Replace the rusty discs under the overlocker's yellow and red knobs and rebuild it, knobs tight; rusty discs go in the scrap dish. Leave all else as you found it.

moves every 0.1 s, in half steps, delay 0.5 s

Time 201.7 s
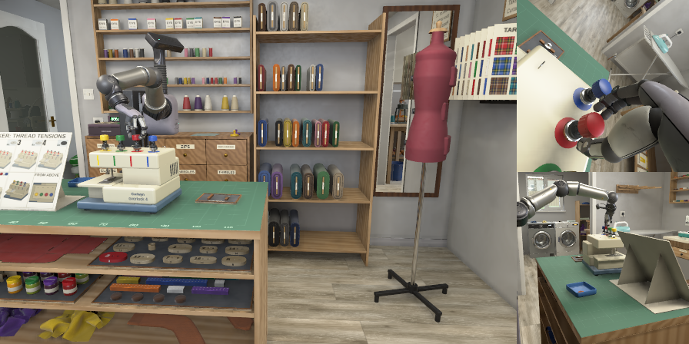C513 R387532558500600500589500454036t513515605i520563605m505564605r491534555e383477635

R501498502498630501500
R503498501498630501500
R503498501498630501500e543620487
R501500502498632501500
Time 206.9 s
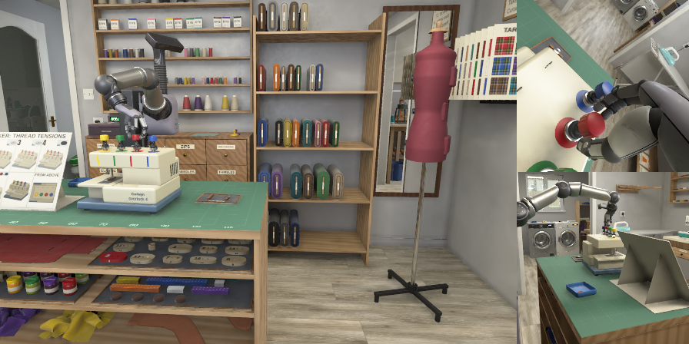C513 R387531558500600500593500464036t513515605i520564605m505563605r491533555e380479633

R501498502500630500500e610588533
R501498502498630501500
R502500499498630501500
R502500499498630501500e532618479
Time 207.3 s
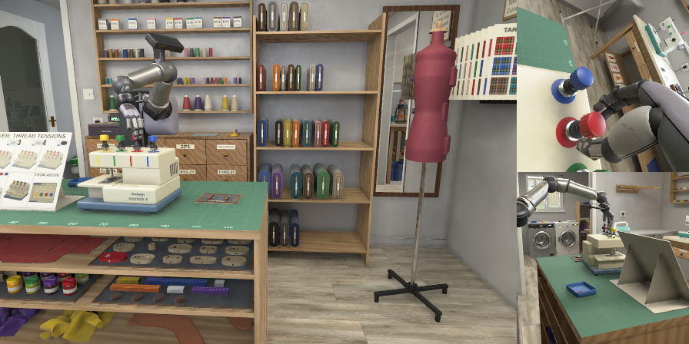C513 R387532559500600501544500410036t513515605i520564605m505563605r491533555e397471645

R498500501498632501500
R496498502498632501500t500503500i500497500m500497500
R497498504498618501500t500505500i500495500m500495500
R497498504498596501500t500505500i500495500m500495500
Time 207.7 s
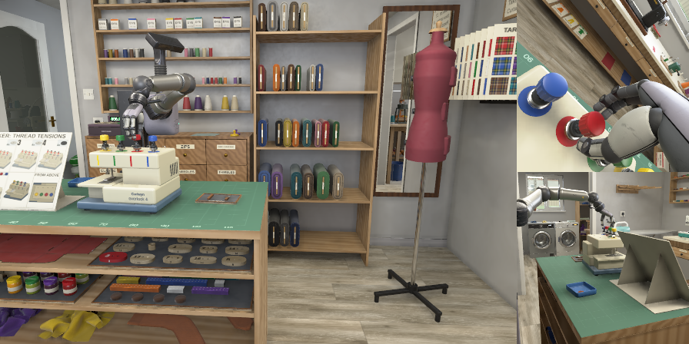C513 R387531559500600501471501404036t513515605i520564605m505563605r491533555e416483651

R496498505498564501500t500505500i500495500m500495500
Rt500504500i500495500m500496500
Rt500502500i500499500m500499500
Rt501514496i499494498m500494497r500501499
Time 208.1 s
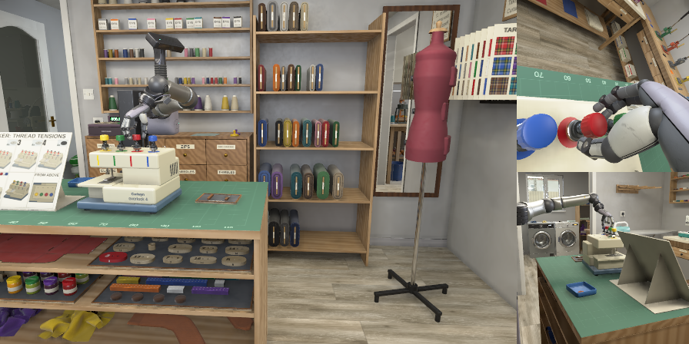C513 R387532558501600501413501450033t513516605i520562605m505562605r491533555e418499646

Rt502523491i498490496m500490495r500500497
Rt502524491i498489496m499489495
R499496503500492500500t502524492i498488497m499488496r500500498
R499496503500472500500t502525490i498487496m499487495r500500498e524506519
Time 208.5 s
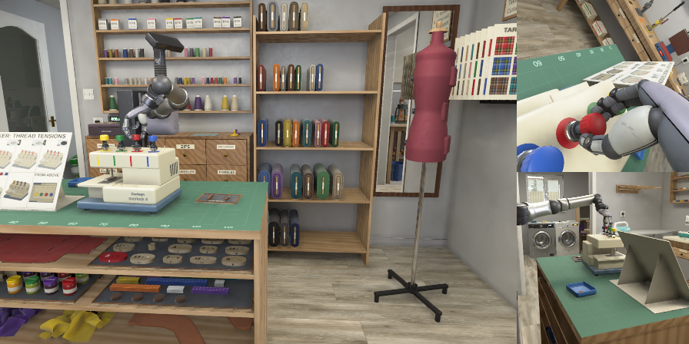C513 R387532558500600500401500484023t513520605i520556606m505556606r491533555e410501639

R499496503500444500500t502525491m500488496r500500498
R499496503500414500500t501522492i499490497m500491496r500500498e557492554
R500496504500392500500t500518494i499492497m501492497r500501498
R497496504498380501500t500517495i499492498m501493497r500501498e537444553
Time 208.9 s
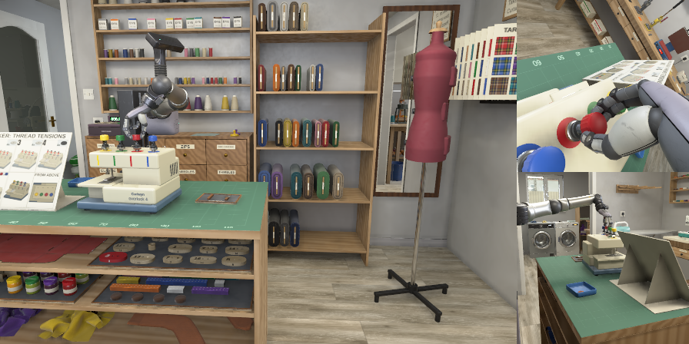C513 R387532558500600500401500484019t513523604i520555605m505555604r491534553e409501638

R497496504498374501500r500501498
R497496504498374501500t501515495i499493498r500501498e476394524
R497496504498374501500t500514496m499494498
R497496504496374502500t500513496i499494498r500501499e417392487
